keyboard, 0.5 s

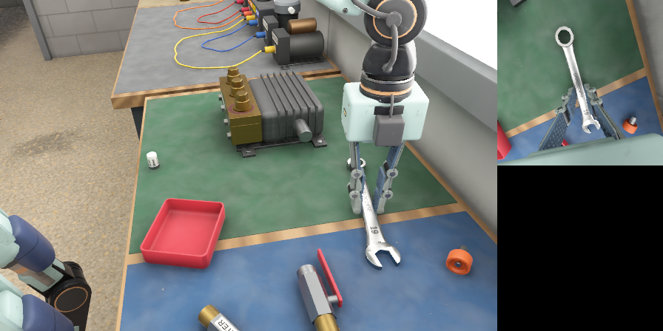R 162 404 462, 0 100 0, 100 0 -5, 20. Base. Camera 1275, -3 58 81, 100 6 0

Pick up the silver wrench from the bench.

> a15 r57 w9 q9 x20
